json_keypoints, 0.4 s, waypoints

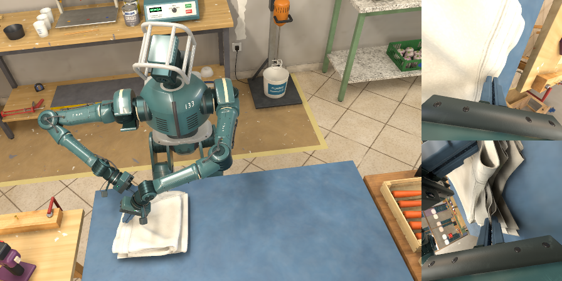R 317 -189 50, 38 73 -57, -25 -51 -82, 4. L 433 -248 57, 1 -57 -82, 1 -82 57, 2. Base. Camera 1245 93 1289, -70 3 -72, 10 99 -6
{"right": {"points": [271.0, -275.8, 118.1, 319.6, -182.4, 59.5, 313.7, -194.7, 39.8]}, "left": {"points": [432.1, -178.8, 155.2, 433.0, -256.9, 63.4, 432.8, -238.6, 50.6]}, "base": [0.0, 0.0, 0.000]}

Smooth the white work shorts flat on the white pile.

{"right": {"points": [271.2, -288.3, 118.8, 318.9, -196.0, 57.9, 313.8, -206.3, 41.6]}, "left": {"points": [432.4, -179.2, 153.7, 433.1, -258.6, 62.9, 432.9, -237.1, 47.8]}, "base": [-0.1, 0.2, 0.000]}
